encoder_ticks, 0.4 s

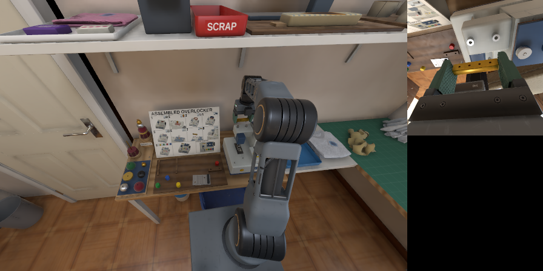R joints 14 24 85 0 71 -13, 534 -123 289, 0 -1 -100, -3 -100 1, 71. Torso joints 521. Base. Camera 19 155 749, 68 -10 -73, -14 -99 0
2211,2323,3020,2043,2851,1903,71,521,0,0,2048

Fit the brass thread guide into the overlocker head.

2229,2379,2983,2042,2828,1887,61,521,0,0,2048
